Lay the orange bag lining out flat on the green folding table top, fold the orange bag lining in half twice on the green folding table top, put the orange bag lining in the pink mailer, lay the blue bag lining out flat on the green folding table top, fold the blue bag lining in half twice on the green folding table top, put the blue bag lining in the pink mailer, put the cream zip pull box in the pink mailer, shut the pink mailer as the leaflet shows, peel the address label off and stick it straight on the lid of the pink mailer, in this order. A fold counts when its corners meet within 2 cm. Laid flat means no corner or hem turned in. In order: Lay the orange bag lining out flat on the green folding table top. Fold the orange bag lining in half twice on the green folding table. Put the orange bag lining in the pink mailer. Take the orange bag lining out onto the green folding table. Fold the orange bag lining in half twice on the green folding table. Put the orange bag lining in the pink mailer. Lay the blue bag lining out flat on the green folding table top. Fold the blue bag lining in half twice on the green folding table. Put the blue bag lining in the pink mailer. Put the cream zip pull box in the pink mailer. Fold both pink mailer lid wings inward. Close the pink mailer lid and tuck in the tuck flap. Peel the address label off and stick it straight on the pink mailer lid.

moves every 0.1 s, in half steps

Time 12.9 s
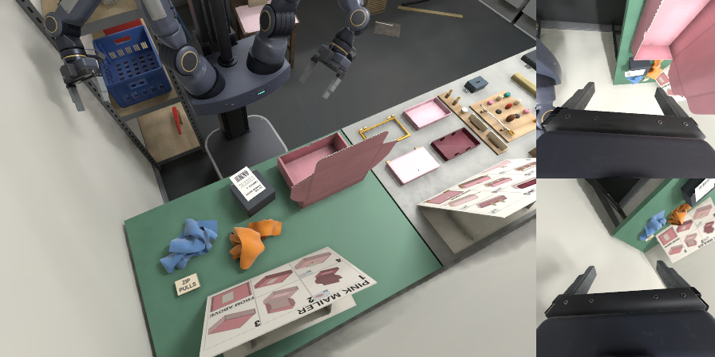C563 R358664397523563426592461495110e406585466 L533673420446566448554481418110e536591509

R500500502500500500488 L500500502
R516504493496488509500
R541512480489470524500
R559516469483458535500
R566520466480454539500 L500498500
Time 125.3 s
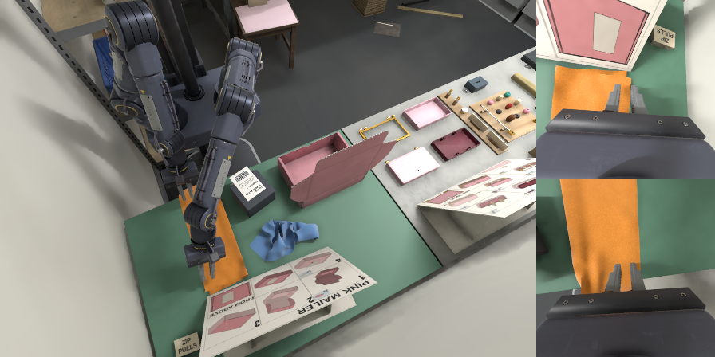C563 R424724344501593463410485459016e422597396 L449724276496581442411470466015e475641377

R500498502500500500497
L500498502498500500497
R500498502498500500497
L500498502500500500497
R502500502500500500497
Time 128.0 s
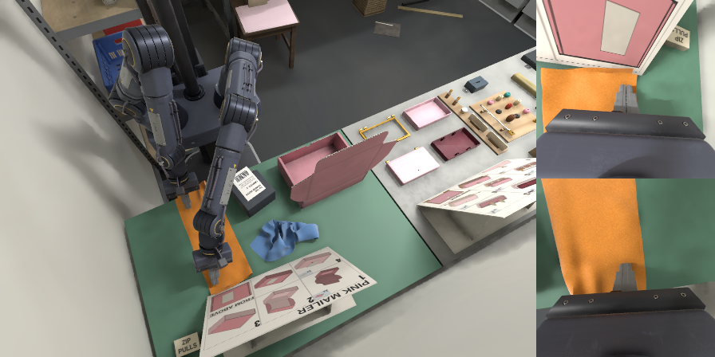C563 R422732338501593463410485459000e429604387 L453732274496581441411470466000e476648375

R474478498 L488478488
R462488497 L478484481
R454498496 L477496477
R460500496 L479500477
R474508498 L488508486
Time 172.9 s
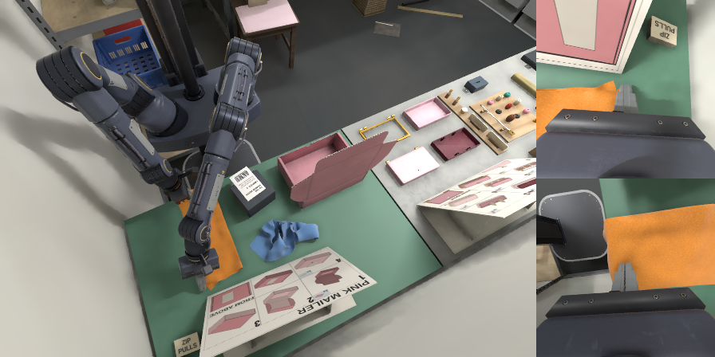C563 R423733350516598507539500408001e394602365 L443732269496581441411470466000e468656374

R485466494e485480524 L497472506
R475466489500498500500 L493474509
R472470484 L493480509
R472476484500498500500 L495484507
R481484489 L497490506
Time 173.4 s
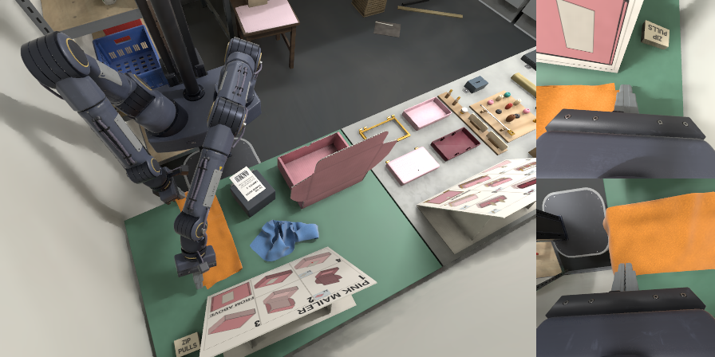C563 R417725346516598507540500408001e387597370 L442727270496581441411470466000e468651374

L499496506
hold
hold
hold
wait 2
L497510508
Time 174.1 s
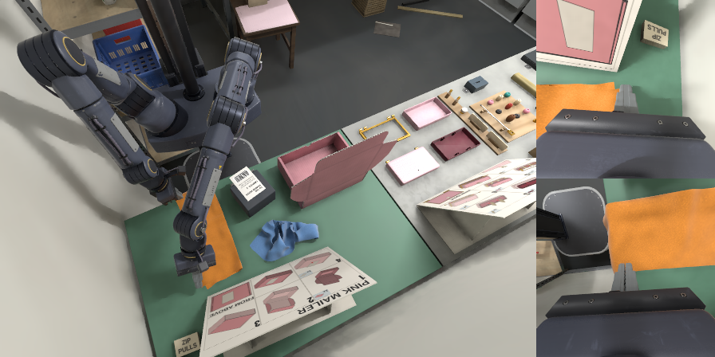C563 R416725345516598507540500408001e386597370 L442727271496581441411470466000e468650375

L494522511
L494526511
L497520506
L499518504
L502516502
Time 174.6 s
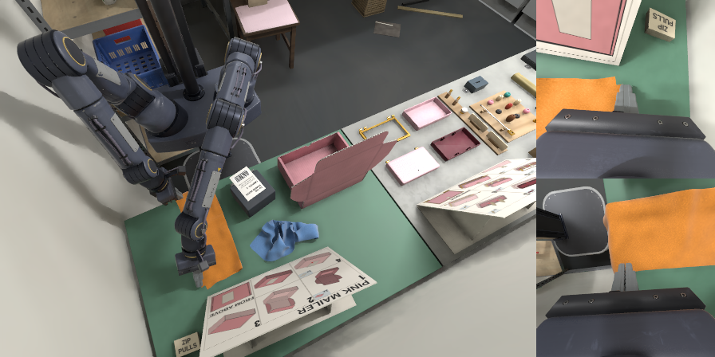C563 R416725345516598507540500408001e386597370 L440732272496581441411470466000e466652374

L504510499
L509510493
L514510490
L514510490
L514510490
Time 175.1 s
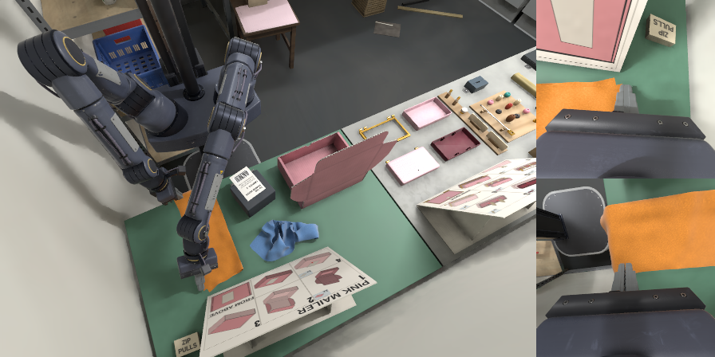C563 R416725345516598507540500408001e387597370 L442732269496581441411470466000e467656374

L512508489
L509500495
L502490498
L500480502
L496472501
